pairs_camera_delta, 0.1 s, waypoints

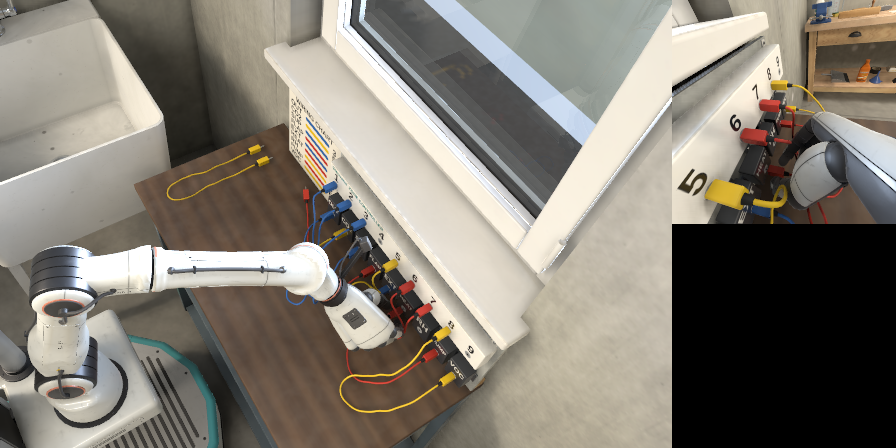R 123 200 1289, 40 7 91, 48 83 -27, 9, tips 21 44 176, 22 89 178, 9 61 103, -14 57 92, -30 56 83. Base. Camera 1248, 7 -55 -83

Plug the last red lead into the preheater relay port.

position x=-4 y=+3 z=+0 rotation rx=+0.5 ry=-0.2 rz=-0.5 grip=+2 thumb thumb_x=+0 thumb_y=-1 thumb_z=+1 index index_x=-1 index_y=+2 index_z=+1 middle middle_x=+0 middle_y=+0 middle_z=+1 ring ring_x=+0 ring_y=+0 ring_z=+1 little little_x=+0 little_y=+0 little_z=+1 | base forward=+0 left=+0 turn_left=+0.0
